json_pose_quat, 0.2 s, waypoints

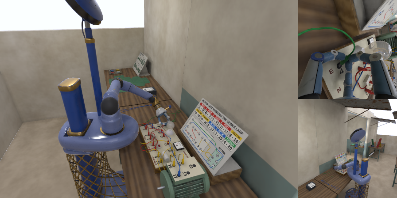R 451 224 73, 52 -62 -58, -49 -78 39, 8, tips 0 -14 134, 8 7 132, -7 8 131. Base. Camera 338 -885 909, -4 88 -48, 100 4 1
{"arm": {"position": [0.451, 0.224, 0.073], "rotation": [0.291, 0.874, -0.164, 0.353], "gripper": 0.008, "thumb": [0.000, -0.014, 0.134], "index": [0.008, 0.007, 0.132], "middle": [-0.007, 0.008, 0.131]}, "base": [0.000, 0.000, 0.000]}

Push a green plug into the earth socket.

{"arm": {"position": [0.441, 0.233, 0.073], "rotation": [0.153, 0.925, -0.173, 0.301], "gripper": 0.000, "thumb": [0.000, -0.007, 0.129], "index": [0.004, 0.002, 0.128], "middle": [-0.004, 0.002, 0.128]}}
